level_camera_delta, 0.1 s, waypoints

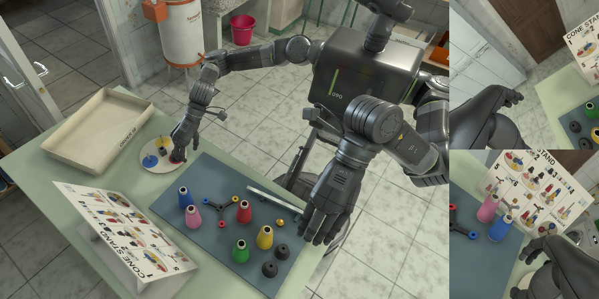R -137 814 637, -1 100 -1, -62 -1 -78, 46, tips 15 16 124, 24 77 125, 7 78 125, -10 39 63, -21 39 58. L 182 561 282, 0 100 0, 56 0 83, 96, tips 15 12 123, 21 -106 124, 4 -106 125, -13 -107 122, -28 -104 102. Camera 941, -1 78 63, 100 1 0

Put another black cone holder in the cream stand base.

R573480426501477500499t500501500i500500500m500499500r500500501l500500502 L499500501500500500500
